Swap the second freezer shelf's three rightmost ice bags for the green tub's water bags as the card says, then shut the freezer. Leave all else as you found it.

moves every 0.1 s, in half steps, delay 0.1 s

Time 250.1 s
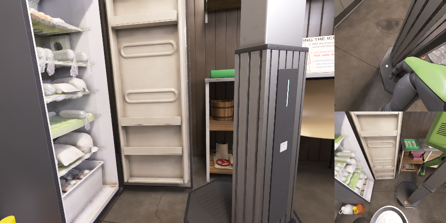C511 R625557483527582551487555418068t515505625i521589626m504588625r488589622e627440452

R497500503 B521501559
B523501566
R498498500500498500500 B525502574
R500498500 B527502579
B528502581
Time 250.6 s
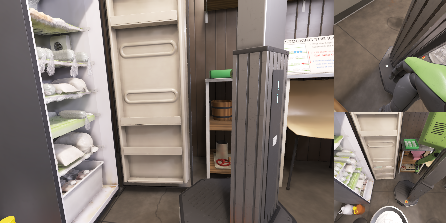C511 R604557502513582556508555417068t515505625i521589626m504588625r488589622e614440473

B529502582
B528502583
B528502581
B527502577
B525502571
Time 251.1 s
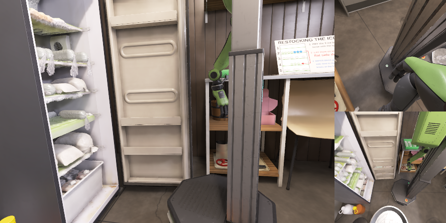C511 R575557518497582557532555423068t515505625i521589626m504588625r488589622e592440493

B522502565
B519501556
B517501547
B513501537
B509501527
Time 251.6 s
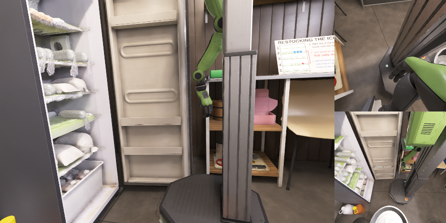C511 R553557524486582556546555431068t515505625i521589626m504588625r488589622e575440502

B505501514
R503500499500502500500 B502501506
B500501506
B500501513
R500500500 B500501522
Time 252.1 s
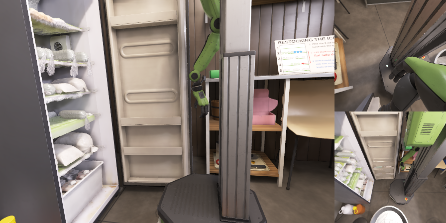C511 R549557524484582555549555433068t515505625i521589626m504588625r488589622e572440503

B500501530
B500501537
B500501543
B500501549
B499501556
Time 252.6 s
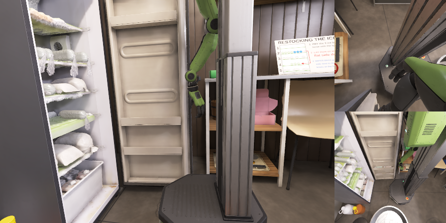C511 R541557524477582552557555439068t515505625i521589626m504588625r488589622e566440506

B499501562
R498500499500498500500 B500501568
B500501572
B500501576
B499501579
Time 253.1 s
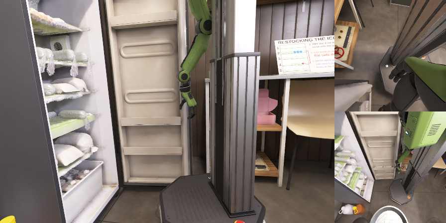C511 R525557520464582545571555456068t515505625i521589626m504588625r488589622e554440509

B499501582
B499501585
B499501588
B499501588
B499501589
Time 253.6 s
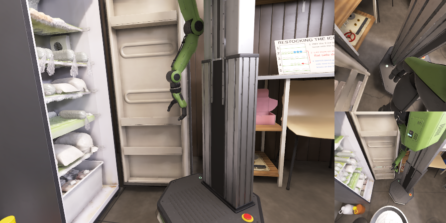C511 R508557510452582532581555479068t515505625i521589626m504588625r488589622e538440509

B499501588
B499501588
B499501586
B499501583
B499501580
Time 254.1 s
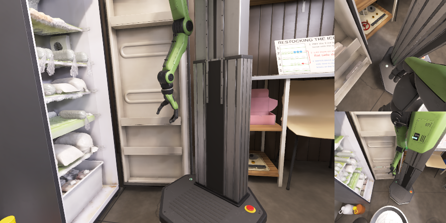C511 R493557493445582514583555508068t515505625i521589626m504588625r488589622e523440503

B499501577
B499501572
B499501567
B499501562
B499501557
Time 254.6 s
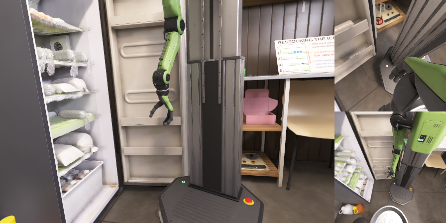C511 R486557479443582500579555528068t515505625i521589626m504588625r488589622e513440495

B499501550
B499501544
B499501537
B499501530
B499501522
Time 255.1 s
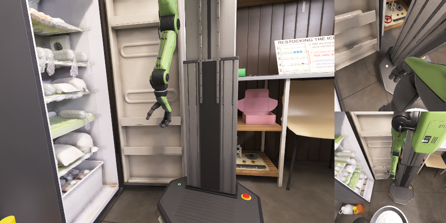C511 R484557471443582493574555538068t515505625i521589626m504588625r488589622e508440490

B499501514
R499500502500502500500 B499501507
hold
hold
hold
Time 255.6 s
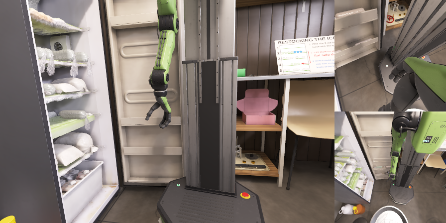C511 R484557469443582491574555539068t515505625i521589626m504588625r488589622e507440489

B500500500 E495502
E474511
E442524
E410538
E391546
E391546
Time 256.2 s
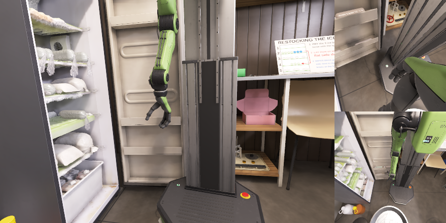C511 R484557469443582491574555540068t515505625i521589626m504588625r488589622e507440489

E412537
hold
hold
hold
hold
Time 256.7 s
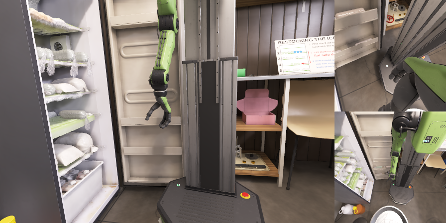C511 R484557469443582491574555539068t515505625i521589626m504588625r488589622e507440489

hold
hold
hold
R474480510507498502500
R445458520514494504500
R425442528517492508500
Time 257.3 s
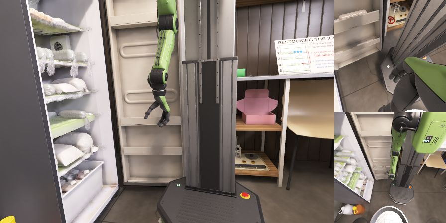C511 R478553471442581494572554543068t515505625i521589626m504588625r488589622e505439492

R419436530519492509500
R413432530522490510500
R413430530522490510500
R413428531522490510500
R415428531522490510500
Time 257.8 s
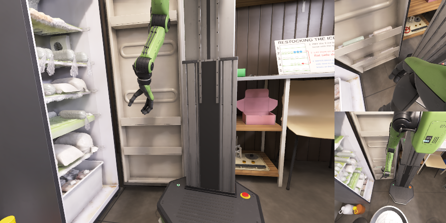C511 R455534479435576504562550560068t515505625i521589626m504588625r488589622e494433502

R415428531524488512500
R415426529524488512500
R417426528524488512500
R417426528524488512500
R417424528527490513500
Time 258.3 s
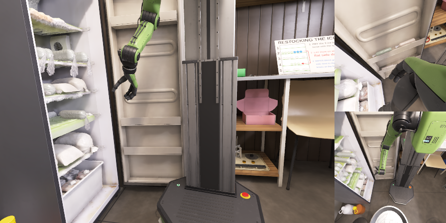C511 R436517486428568511551542575068t515505625i521589626m504588625r488589622e480427507

R419424530527490513500
R421422529527488513500
R420422527527488513500
R422422525527490513500
R422420527529490512500
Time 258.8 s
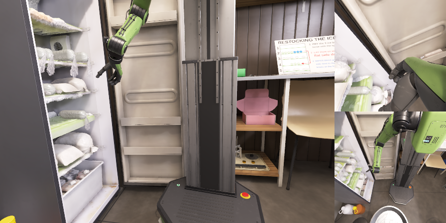C511 R414495494419555519538526589068t515505625i521589626m504588625r488589622e466418509

R424420526529490512500
R424420526529492512500
R426420526531492514500
R428418523531492512500
R433424521529494512500
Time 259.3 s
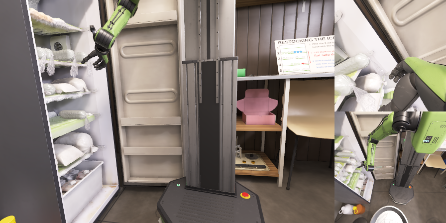C511 R396476499412541524530508595068t515505625i521589626m504588625r488589622e452407509

R445436518524496510500
R468460511514498506500
R489484505505498503500
R499496502
hold
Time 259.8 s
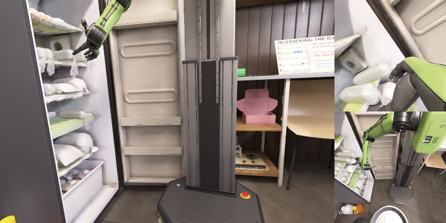C511 R388467502410534526527498596068t515505625i521589626m504588625r488589622e447402508

R498500501
R485500504
R470502511502500501500
R462502513
R462502513
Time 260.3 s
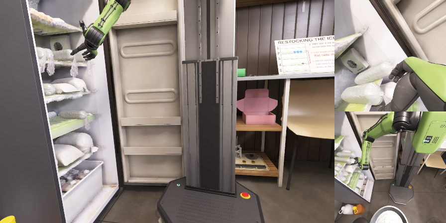C511 R382467504409533526527498596068t515505625i521589626m504588625r488589622e446402506

R462502513
R462502513
R462502513
R466502512
R470502511
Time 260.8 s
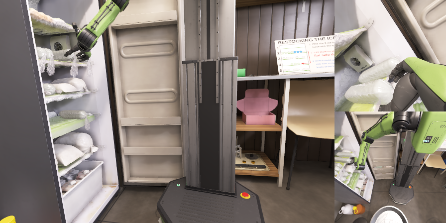C511 R373468507409533526527498596068t515505625i521589626m504588625r488589622e444403504

R476502509
R478502509
R478502509498500501500
R478502509498500501500
R478502509
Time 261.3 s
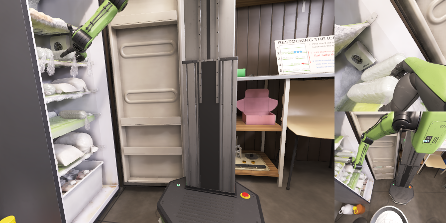C511 R366468510409533526527499596068t515505625i521589626m504588625r488589622e443404501

R478504509498500499500
R479504508
R488502503498500501500
R496500501
hold
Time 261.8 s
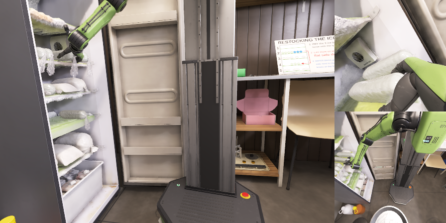C511 R362469511410534526527500596068t515505625i521589626m504588625r488589622e443405500

hold
R500498500t500504500i500496500m500495500r500495500
R500496500
R500496500502500499500t500504500i500496500m500495500r500495500
R500496500t500504500i500496500m500495500r500495500
R502496499t500504500i500496500m500495500r500495500
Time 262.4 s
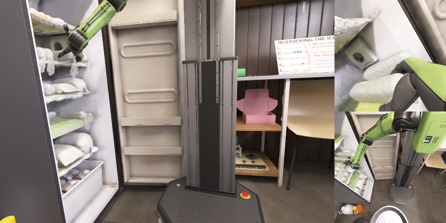C511 R362469511410534526527499596059t515509625i521584626m504583625r488583622e442405500

R502494499t500504500i500496500m500495500r500495500
R500494500502500499500t500504500i500495500m500495500r500495500
Rt500504500i500495500m500495500r500495500
R500496500t500504500i500495500m500495500r500495500
R502496499501498502500t500504500i500495500m500495500r500495500
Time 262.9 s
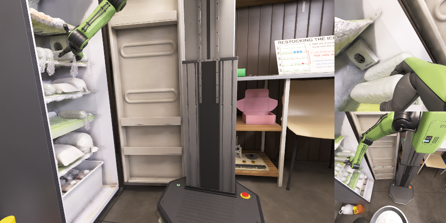C511 R362468511409533526527498596044t515516625i521576626m504574625r488575622e442404500

R502494499t500504500i500494500m500495500r500495500
R499494498502500499500t500505500i500498500m499500500r500495500
Rt501506499i500496499m500498499r500496500
R499494498t502520495i500489497m500494498
R502492499502500501500t504532490i500480495m501489497r500495499
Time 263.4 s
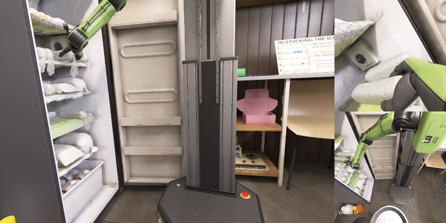C511 R362467511409533526527497596040t514519624i521574625m504573625r488570622e442404500

R502490499t504536488i500479494m501488496r500494498
R502486499504500501500t505536488i500478494m501487496r500494498
R501484498
R501484498
hold
hold
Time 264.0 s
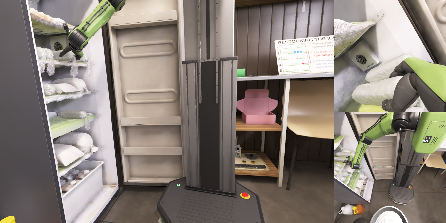C511 R362466511409533527527495596038t512520624i521573625m504572625r487569622e442403500

R501484498502500501500
R501482498505500503500
R501480498
R503478497505498503500
R503478497507498502500
R503478497
R503480497t508537487m501488496
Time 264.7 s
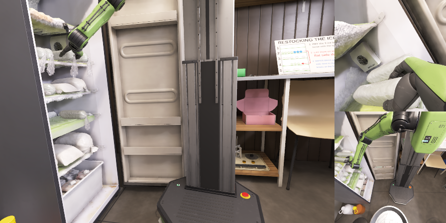C511 R362465511409533527527493596038t509519624i520572625m503572625r487569621e441402501

hold
hold
hold
R505488496t508529493i500485497m501491498r501496499
R505490496501500502500t503510499i500495499m500497499r500499500
R505494496t500499500i500501500m500501500r500501500
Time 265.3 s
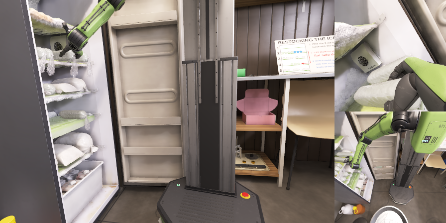C511 R362465512409532528527493596039t507518624i520572625m503572625r487569621e441402500

R505498496498498501500t501498500i500502500m500502500r500502500
R505508496t500497500i500504500m500503500r500503500
R503514497495498497500t500496500i500504500m500504500r500504500
R501518498495500497500t504490500i500512500m501511500r500514500
R500518500493500498500t506491500m501511500r501513500
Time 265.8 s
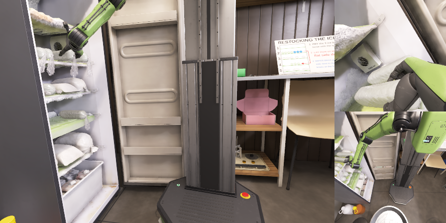C511 R362466511409533527527496596051t508512624i520578625m503579626r486576622e442403500

R502518499494500500500t506495500m501507500r501510500
R504516499494502500500t504499500i501502500
R502516499494502500500
R500516500496500499500
R500510500498500499500t501501500
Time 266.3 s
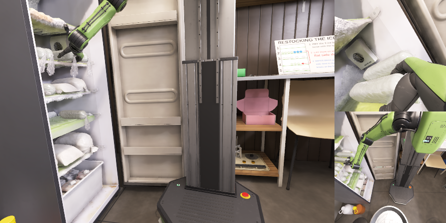C511 R362469511410534526527500596063t514507624i521585625m504586625r487586622e443405499

hold
hold
hold
hold
Rt500505500i500495500m500496500r500496500
Rt500506500m500495500r500495500
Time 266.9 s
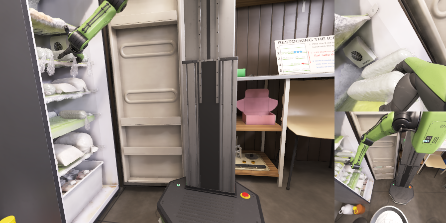C511 R362470511410535525527501596061t515509624i521585625m504585626r487585622e443406499

Ri500495500m500495500
Rt500505500i500495500m500495500r500495500
Rt500504500i500495500m500495500r500495500
Rt500504500i500495500m500495500r500495500
Rt500504500i500495500m500495500r500495500
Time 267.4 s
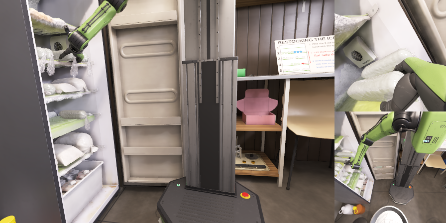C511 R362470511410535525527501596044t515517624i521576625m504576626r487576622e443406499

Rt500504500i500495500m500495500r500494500
Ri499500500m500495500r500494500
Rt500504500i500501500m500494500r500494500
Rt500499500m500494500r500494500
Rt500505499i500496499m500498499r500497500
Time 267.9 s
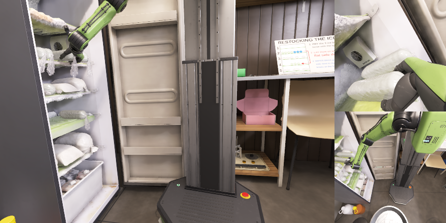C511 R362470511410535525527501596039t515519624i521576625m504571626r487568622e443406499

Rt501517497i500489498m500495498
Rt502527493i499484497m501493497
hold
Rt502526493i499484497m501491497r500499500
Rt502527492i500482496m500489497
hold
Rt503530490i500481495m500489496
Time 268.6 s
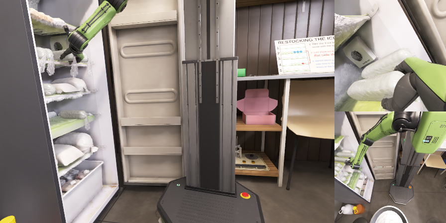C511 R362470511410535526528501596034t515522624i521573625m504570626r487566622e443406499

Rt503534488i499479494m501488496
Rt504535488i499478494
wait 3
Rt503535487r500491499
hold
Rr500491499
Rr500493499
hold
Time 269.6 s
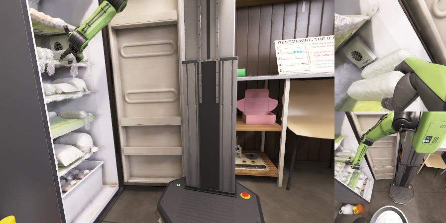C511 R362470511410535526528501596034t515522624i521573625m504570626r487556621e443406499

hold
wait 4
R502494501
R502492501
R501492502502500501500
R502490499
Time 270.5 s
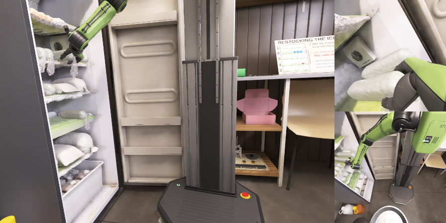C511 R362470511410535525527501596034t515522624i521573625m503570626r487553620e443405499

R502488499504500501500
R502486501
R502484501
R502482501504498501500
hold
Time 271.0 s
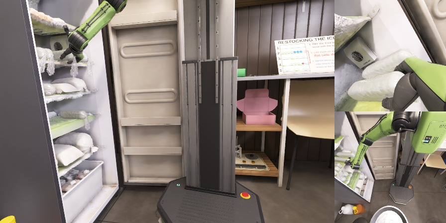C511 R362470511410535526527499596035t513522624i520574625m503571626r487553620e443405500

R502480499505500503500
R502478499
R502476499
R504476501505498503500
R504476501r501500500
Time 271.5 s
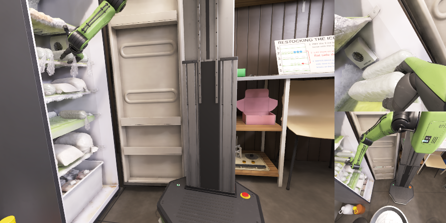C511 R362470511410534526527499596035t512522624i519574625m503571626r487553620e443405500

hold
hold
Rt499492500i500507500m500506500r500499499
Rt498488500i499510500m500510500
Rt499487500i499511500r500498498
Ri499506500
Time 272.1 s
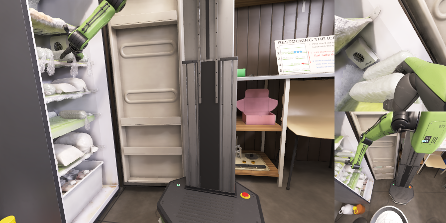C511 R362469511409534526527499596049t510515624i518580625m503578626r486555621e442404500

R504484501504500501500t501501500i500498500m500498500r503494496
Rt501506500i501494500m500495500r503492495
R504484501t501507500m500495500r503490494
Rm500497500r503489494
Rr503488494
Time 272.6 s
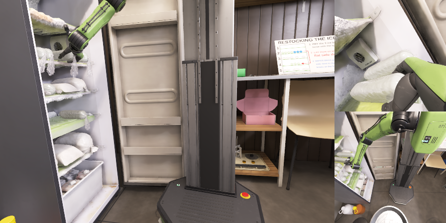C511 R362469511409533525527499596047t511515624i519578625m503576626r487553620e442404500

Ri500499500
Rt500501500
Rr503491495
Rr502492496
R505486494502500499500r502494496
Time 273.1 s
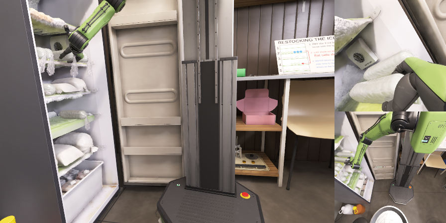C511 R362469512409534526527499596045t511517624i519577625m503575626r488551620e442404501

R507492494500500500500r502495496
R507498494498500499500r502497497
R508500493r502497497
R514502492499502498500r501497497
R520504490r501496498
